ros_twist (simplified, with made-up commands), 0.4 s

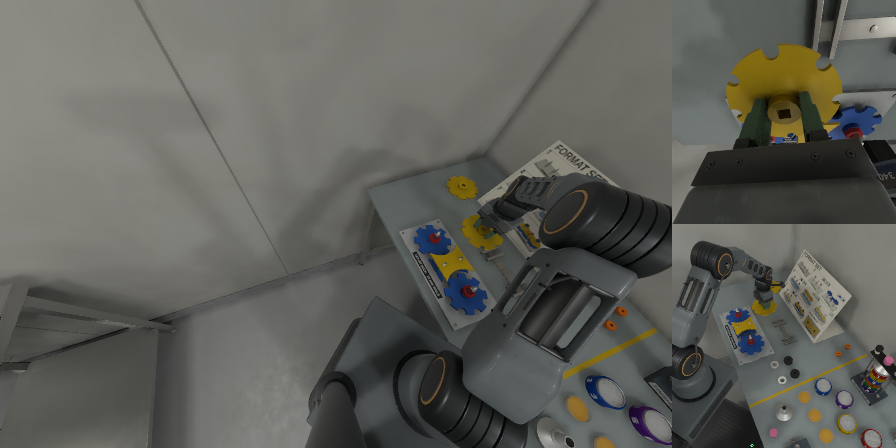R 571 -3 962, 0 0 -100, -50 -86 0, 37. Base. Camera -3 204 1600, 43 28 -86, 55 -84 0

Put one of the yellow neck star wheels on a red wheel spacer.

twist: {linear: {x: -0.219, y: -0.040, z: 0.038}, angular: {x: 0.00, y: 0.01, z: -0.13}}
gripper: {position: 0.027}
cmd_vel: {linear: {x: 0.000, y: 0.000}, angular: {z: 0.000}}
